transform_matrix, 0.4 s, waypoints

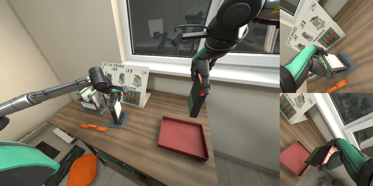R 498 -47 328, -4 -23 -97, 97 22 -9, 89, tips 15 -1 126, 21 96 125, 4 110 125, -13 108 122, -28 101 104. L 459 329 160, -12 21 -97, -99 -10 10, 82, tips 17 1 126, 22 -82 126, 2 -110 124, -14 -107 121, -27 -93 108. Base. Head 22 28. Camera 161 35 512, 73 33 -60, 37 -93 -6
right matrix: -0.236 0.971 -0.041 0.498 0.948 0.221 -0.228 -0.047 -0.213 -0.093 -0.973 0.328; gripper: 0.089; thumb: 0.015 -0.001 0.126; index: 0.021 0.096 0.125; middle: 0.004 0.110 0.125; ring: -0.013 0.108 0.122; little: -0.028 0.101 0.104
left matrix: 0.075 -0.990 -0.119 0.459 -0.974 -0.098 0.206 0.329 -0.215 0.101 -0.971 0.160; gripper: 0.082; thumb: 0.017 0.001 0.126; index: 0.022 -0.082 0.126; middle: 0.002 -0.110 0.124; ring: -0.014 -0.107 0.121; little: -0.027 -0.093 0.108
base: 0.000 0.000 0.000
head: 0.384 0.489

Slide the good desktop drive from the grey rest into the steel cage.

right matrix: -0.236 0.971 -0.038 0.496 0.948 0.221 -0.228 -0.047 -0.213 -0.090 -0.973 0.331; gripper: 0.074; thumb: 0.010 0.042 0.124; index: 0.020 0.096 0.125; middle: 0.006 0.077 0.125; ring: -0.011 0.087 0.125
left matrix: 0.043 -0.993 -0.108 0.437 -0.974 -0.066 0.215 0.349 -0.221 0.096 -0.971 0.256; gripper: 0.067; thumb: 0.011 -0.039 0.125; index: 0.020 -0.077 0.126; middle: 0.006 -0.081 0.125; ring: -0.010 -0.090 0.124; little: -0.028 -0.095 0.108
